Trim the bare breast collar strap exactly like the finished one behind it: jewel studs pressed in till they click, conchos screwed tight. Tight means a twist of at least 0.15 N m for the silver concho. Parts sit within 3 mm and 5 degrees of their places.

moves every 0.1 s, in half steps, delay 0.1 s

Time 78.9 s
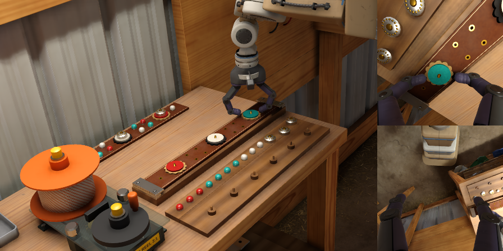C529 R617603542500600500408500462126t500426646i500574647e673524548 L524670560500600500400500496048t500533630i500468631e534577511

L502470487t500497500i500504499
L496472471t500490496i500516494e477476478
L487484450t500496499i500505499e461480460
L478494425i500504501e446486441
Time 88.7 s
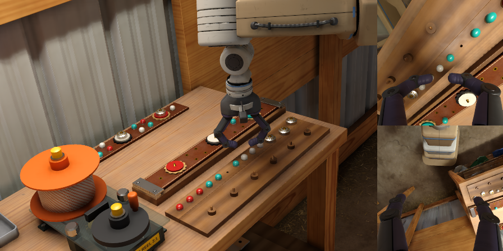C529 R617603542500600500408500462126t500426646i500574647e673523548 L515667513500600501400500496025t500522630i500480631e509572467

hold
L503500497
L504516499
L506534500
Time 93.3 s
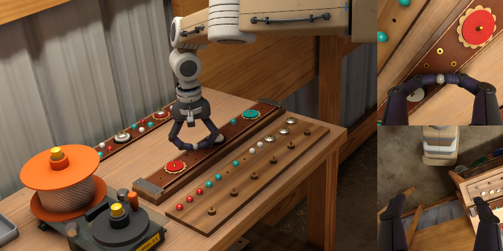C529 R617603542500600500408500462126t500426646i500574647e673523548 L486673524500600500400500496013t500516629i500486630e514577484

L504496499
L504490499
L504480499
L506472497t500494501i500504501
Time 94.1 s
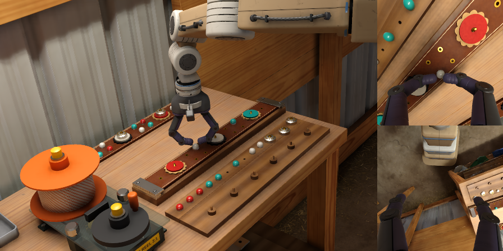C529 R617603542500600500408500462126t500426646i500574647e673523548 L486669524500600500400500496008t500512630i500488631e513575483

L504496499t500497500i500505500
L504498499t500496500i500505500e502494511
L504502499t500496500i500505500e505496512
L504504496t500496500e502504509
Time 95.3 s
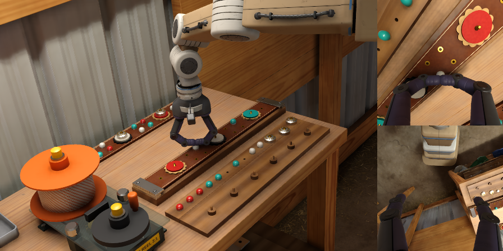C529 R618603542500600500408500462126t500426646i500574647e672524548 L486671525499600501400499495000t500506625i500495626e514576485

L503526494
L503508494t500491497i500517492
L503486494t500504502i500499501
L507472493t500513504i500486504
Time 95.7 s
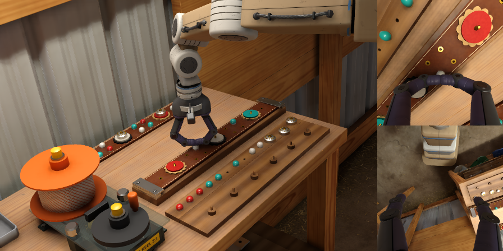C529 R617604542500600500408500462126t500426646i500574647e672524548 L486670524500600500400500496000t500507627i500496627e514575484

L515464489t500514503i500484503
L532470479
L544484468i500493501
L557494461
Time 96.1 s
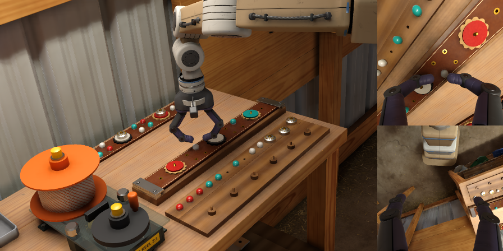C529 R617603542500600500408500462126t500426646i500574647e673523548 L491666521499600501400499496023t500521630i500481630e511572476

L566498453
L573498449
L570498449
L560504459
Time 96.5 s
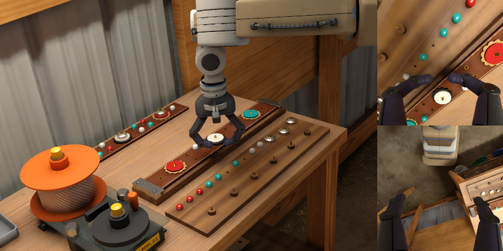C529 R617603542500600500408500462126t500426646i500574647e673524548 L504666511499600501400499496025t500521630i500480630e509572463

L545510469
L526508484
L512502492
hold
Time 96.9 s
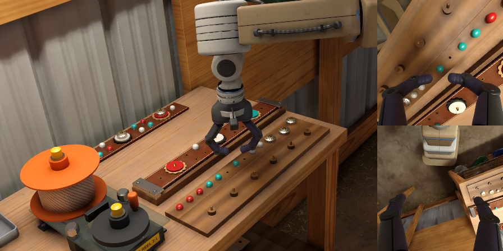C529 R617603542500600500408500462126t500426646i500574647e673524548 L510668507500600500400500496025t500521630i500480630e508573460

hold
L503516497e500498511
L506534497e501506518
L504536499e501514518
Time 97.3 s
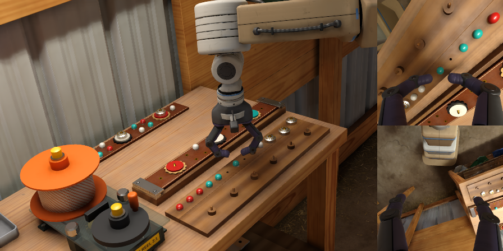C529 R617603542500600500408500462126t500426646i500574647e673524548 L510671507500600500400500496025t500521630i500480630e508573461

L504528499t500494500i500505500
L501518499
L504510499t500495500i500505500
L504504499t500497500i500505500
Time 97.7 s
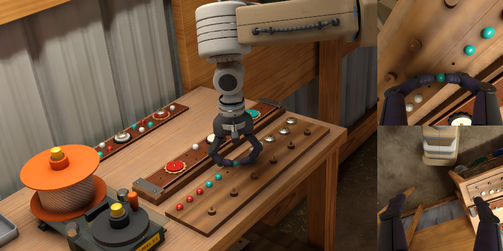C529 R617603542500600500408500462126t500426646i500574647e673523548 L510676507500600500400500496015t500516630i500484630e509575463

Li500505500
Lt500503500i500505500
Lt500501499i500502499
Lt500497498i500505497
Lt500494497i500508495
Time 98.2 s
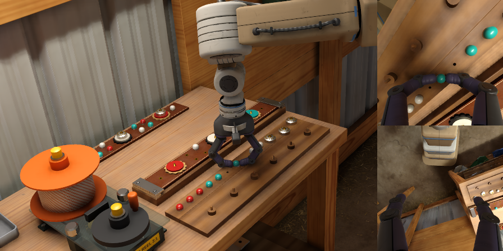C529 R617603542500600500408500462126t500426646i500574647e673524548 L510677507500600500400500496013t500516629i500487630e509575463

L501496499t500494497
L501492499t500494497i500508496
L501482499t500494498
L496466504t500496499i500507498
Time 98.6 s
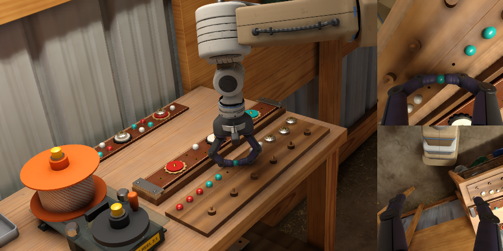C529 R617603542500600500408500462126t500426646i500574647e673523548 L510675507500600500400500496011t500515629i500487629e509575462

L484452512t500498500i500504499
L458450528i500503499
L434458544
L427480548
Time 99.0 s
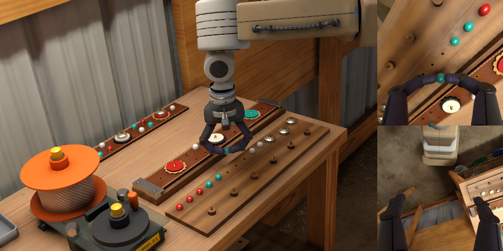C529 R617603542500600500408500462126t500426646i500574647e673523548 L501667513500600500400500496012t500515630i500487630e509572465

L434498544i500504498
L459504527t500497498i500505497
Lt500496498i500506497
Lt500497498
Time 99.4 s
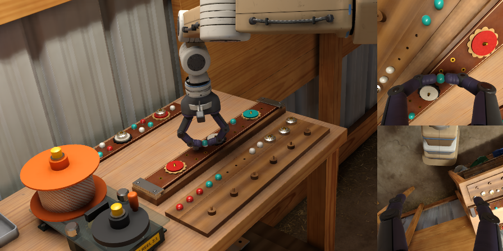C529 R617603542500600500408500462126t500426646i500574647e673523548 L492667519501600500400501496011t500515630i500487630e510572474

Lt500498499i500504499
hold
L501508499
L503518497i500504498
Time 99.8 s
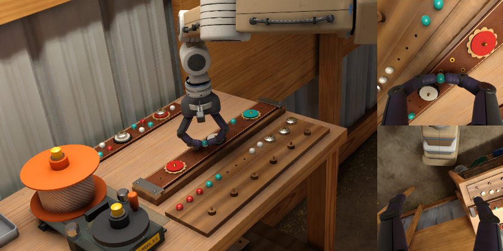C529 R617603542500600500408500462126t500426646i500574647e673523548 L492668519500600500400500496012t500515630i500487631e510573474

L503520497
L503516497
L503510497
L504506499
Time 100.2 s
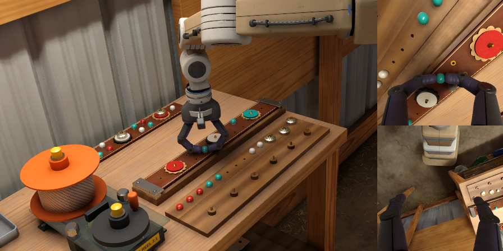C529 R617603542500600500408500462126t500426646i500574647e673523548 L492672518500600500400500496012t500515630i500487630e511575475

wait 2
Lt500497499i500505498
Li500506497
Li500505498
L503500497t500499500i500502500
Lt500501500i500499500
Lt500504500i500497500
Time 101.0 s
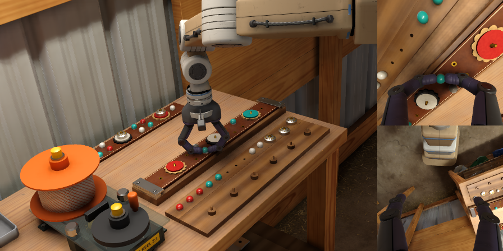C529 R617603542500600500408500462126t500426646i500574647e673523548 L492673519500600500400500496012t500515629i500487630e511575475

Lt500504500i500496500
L503494500
L504490499
L504480499i500498500
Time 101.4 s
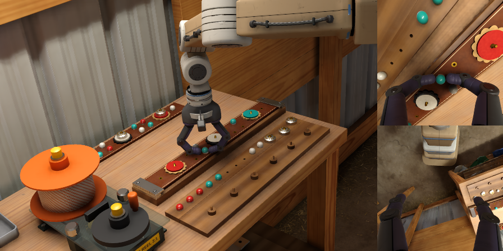C529 R617603542500600500408500462126t500426646i500574647e673523548 L492673519500600500400500496019t500519629i500484630e511575475

L504474499t500494501i500504501
L504476499
L504484499
Lt500496500i500505500
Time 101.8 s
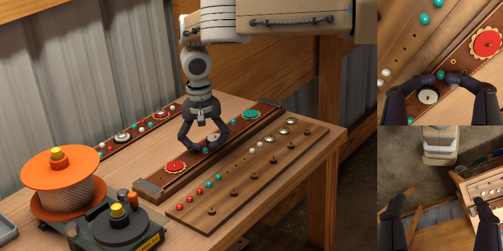C529 R617603542500600500408500462126t500426646i500574647e673523548 L492669519500600500400500496012t500514630i500486631e510573474

Li500505500
Lt500497500i500505500
L503498497t500496500i500505500
L503502497t500496500i500505500
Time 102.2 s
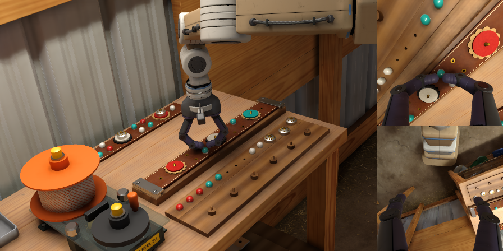C529 R617603542500600500408500462126t500426646i500574647e673523548 L492669519500600500400500496003t500511630i500491631e510573474

L503504497t500496500
L504510499t500500499i500501499
L504520499t500493495i500512492
L503530497t500487491i500522484
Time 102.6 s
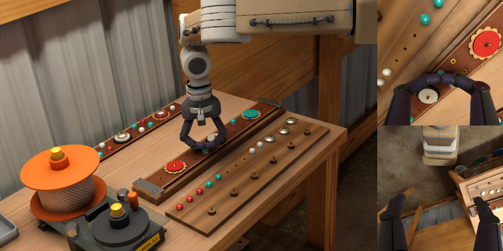C529 R618603542500600500408500462126t500426646i500574647e673523548 L492670519500600501400500496000t500508629i500494630e511574474

L500536497t500483488i500527478
L501532499t500484491i500526482
Lt500485493
L503530497i500526484
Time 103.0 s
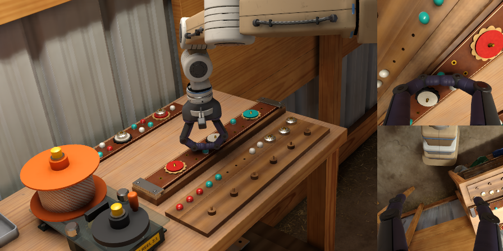C529 R618603541500600500408500462126t500426646i500574647e672524548 L492671519499600501400499495000t500506624i500494625e511575475

hold
L503526497t500485493i500526485
L503506497t500492498i500518492
L503484497t500504503i500500501e500484500
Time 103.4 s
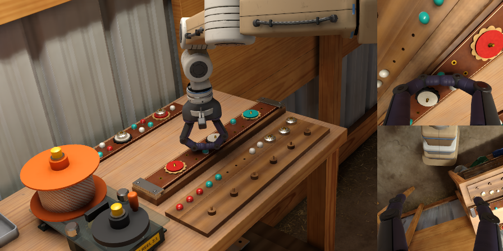C529 R618603542500600500408500462126t500426646i500574647e672524548 L492671519499600501400499495000t500506625i500495626e511575475

L502472493t500514506i500486504
L505464485t500514505i500484503
L509470465t500510502
L509484448
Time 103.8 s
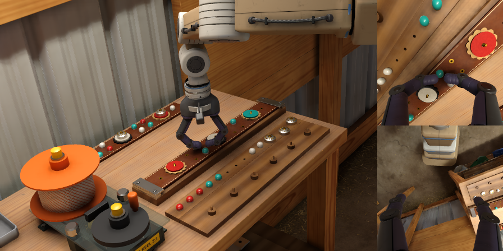C529 R617603542500600500408500462126t500426646i500574647e673524548 L492666517500600500400500496019t500519631i500484630e510571470

L506494429
L505498420
L507498410
L507498413
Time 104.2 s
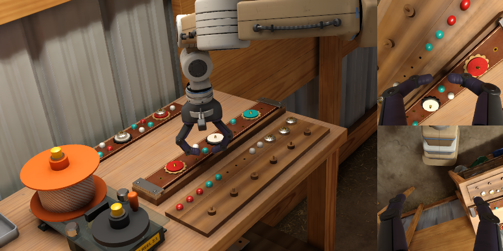C529 R617603542500600500408500462126t500426646i500574647e673524548 L493666503500600501400500496025t500521630i500480631e508572454

L508504425
L505510446
L506508471
hold
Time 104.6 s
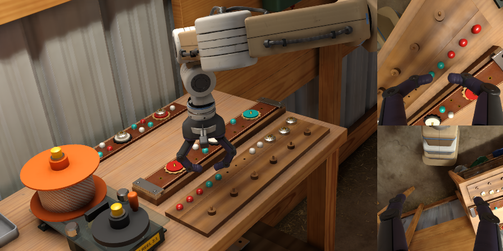C529 R617603542500600500408500462126t500426646i500574647e673524548 L493667489500600501400500496025t500521630i500480631e509574443

L501498499
hold
hold
L503516497
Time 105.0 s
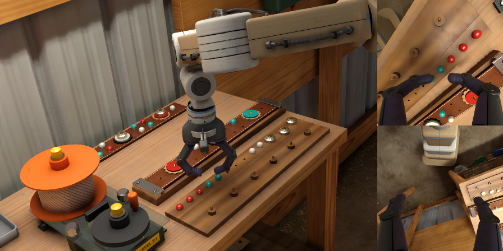C529 R617603542500600500408500462126t500426646i500574647e673524548 L493668489500600500400500496025t500521630i500480631e509574443

L503532500
L503536500
L503528500t500494500i500505500
L503518497
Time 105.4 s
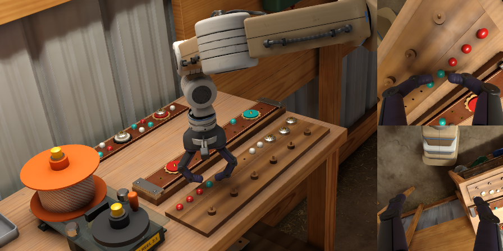C529 R617603542500600500408500462126t500426646i500574647e673524548 L493674489500600500400500496024t500521630i500480631e509575446

L503510497t500495500i500505500
L501504499t500497500i500505500
Lt500498500i500505500
L503498500t500502500i500501500
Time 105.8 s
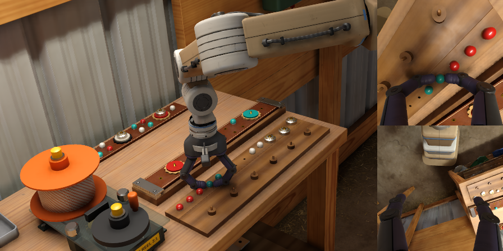C529 R617603542500600500408500462126t500426646i500574647e673524548 L493676489500600500400500496013t500515630i500485631e509575447

Lt500500499i500504498
Lt500497497i500507496
Lt500495497i500509495
Lt500496498i500506497
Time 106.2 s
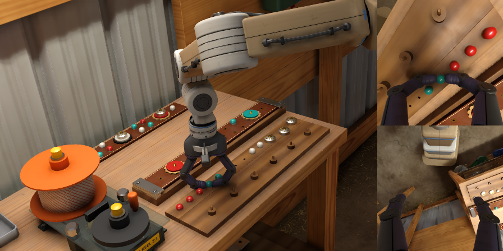C529 R617603542500600500408500462126t500426646i500574647e673524548 L493677489500600500400500496011t500515629i500487629e509576447

Lt500497499i500504499
L503496500t500498500i500503500
hold
L504496502i500503499
Lt500497499i500504498
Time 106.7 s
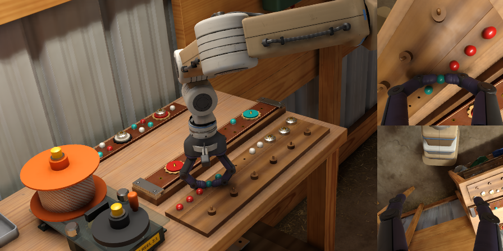C529 R617603542500600500408500462126t500426646i500574647e673524548 L493677489500600500400500496011t500515629i500487630e509575447

Li500503499
hold
L503494500t500496498i500505497
L503488500i500506497
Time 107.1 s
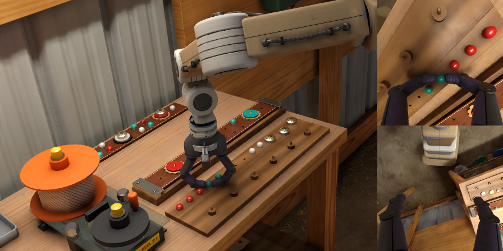C529 R617603542500600500408500462126t500426646i500574647e673524548 L493676489500600500400500496011t500515629i500487630e509575447

L501476501500502500500i500505497
L500458506500504500500t500498499i500503498
L495448518500512500500i500503499
L487450536500520500500
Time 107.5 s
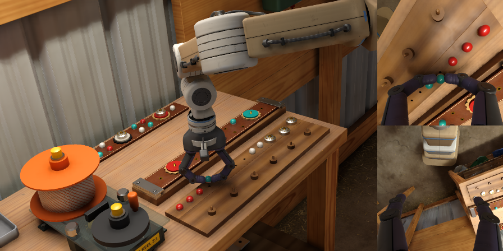C529 R617603542500600500408500462126t500426646i500574647e673524548 L493671490500600501400500498011t500515629i500487630e509574446

L478466556499526501500t500497499i500505498
L470484571499528501500t500498499i500504498
L465492583500528500500t500497499
L465496583500526500500
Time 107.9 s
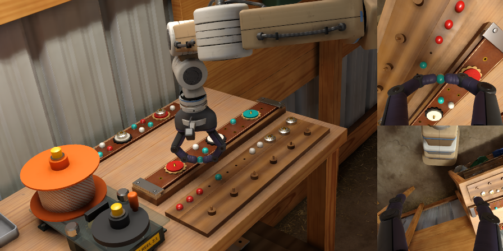C529 R617603542500600500408500462126t500426646i500574647e673524548 L487666503500600500401500516011t500515629i500487630e508572462

L470500574501524501500e517498604
L476506560500522503500i500505498e523504593
L487504536500514503500t500496498i500506497e516512562
L495502515t500497499i500505498e508516533
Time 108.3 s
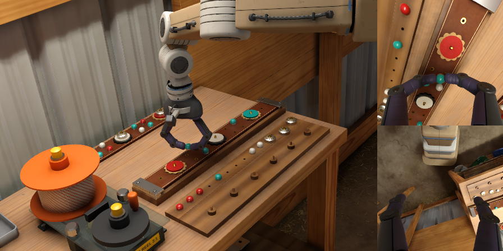C529 R617603542500600500408500462126t500426646i500574647e673524548 L481667517500600500405500532011t500515630i500487630e512573479

Le507504510
hold
hold
hold
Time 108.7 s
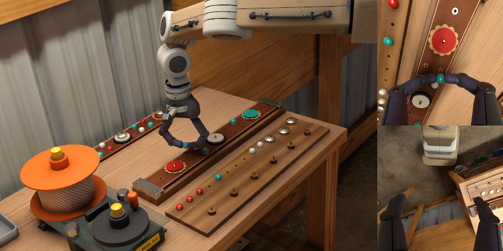C529 R617603542500600500408500462126t500426646i500574647e673524548 L480667518500600500406500533011t500515630i500487630e512573480

hold
hold
L504496496
hold
hold
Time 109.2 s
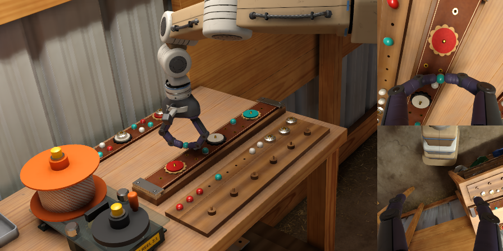C529 R617603542500600500408500462126t500426646i500574647e673524548 L480667518500600500406500533011t500515630i500487630e512573479

hold
L503508497
L503520497
L503522497
L503516497
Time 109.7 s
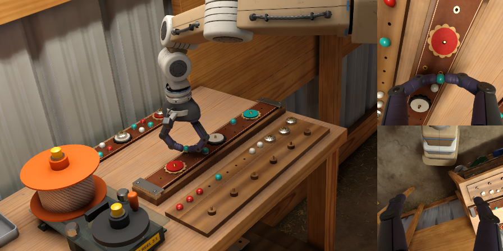C529 R617603542500600500408500462126t500426646i500574647e673524548 L480671518500600500406500533011t500515630i500487630e512575480

L504510499
L504506499
L504504499t500497498i500505498
L504500499500502500500t500496498i500506498
